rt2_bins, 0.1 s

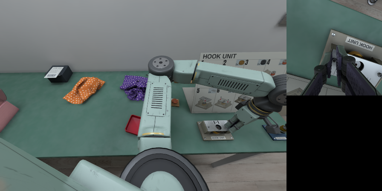R 581 -265 844, 0 0 -100, -67 74 0, 7. Base. Head 22 50. Camera 228 29 1323, 60 24 -77, 37 -93 0

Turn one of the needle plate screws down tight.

0 127 129 128 128 128 83 255 128 128 128 128 128
